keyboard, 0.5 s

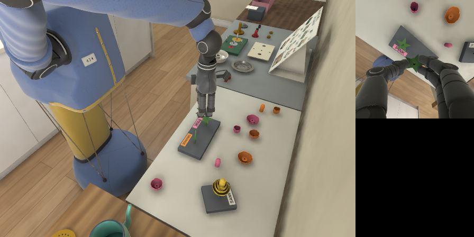R 96 589 642, 1 100 -1, 12 -1 -99, 20, tips 0 -26 177, 15 17 178, -15 17 178. Base. Camera 749, 0 70 71, 100 0 0

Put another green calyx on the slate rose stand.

> a33 f10 s49 x15
